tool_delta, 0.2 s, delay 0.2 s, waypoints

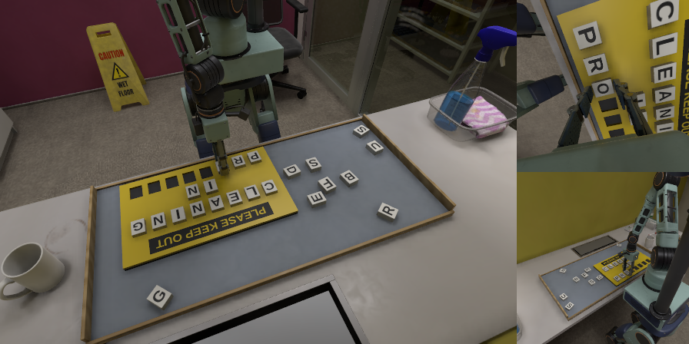R -131 599 580, 0 100 0, 34 0 -94, 49. Base. Camera 1400, -3 74 67, 100 4 0

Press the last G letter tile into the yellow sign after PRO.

R490515468500500512500 B500500500
